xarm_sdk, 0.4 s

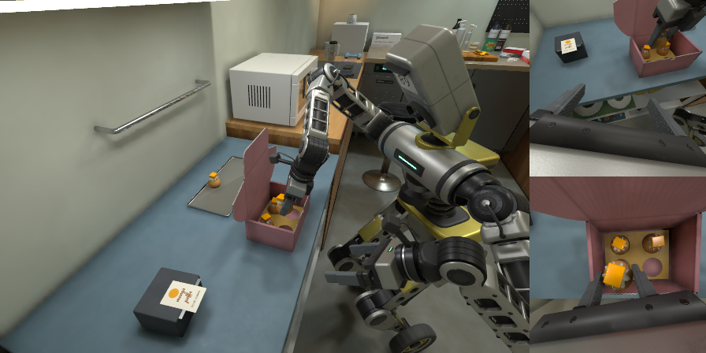R 476 -39 129, 29 -15 -95, -44 -90 0, 48. L 428 220 175, 55 -59 -59, -81 -54 -22, 110. Base. Camera 674 509 651, -20 -79 -58, -97 26 -2
right.set_servo_cartesian([476.2, -38.7, 128.5, 179.9, -19.1, -26.1])
right.set_gripper_position(371)
left.set_servo_cartesian([427.7, 219.8, 175.2, -159.4, -50.7, -72.9])
left.set_gripper_position(850)
base.move(0.0, 0.0, 0.0)

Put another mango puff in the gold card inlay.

right.set_servo_cartesian([476.2, -38.2, 108.7, 179.9, -19.1, -26.6])
right.set_gripper_position(366)
left.set_servo_cartesian([427.7, 220.2, 175.2, -159.3, -50.7, -72.9])
base.move(-0.3, 0.0, 0.0)
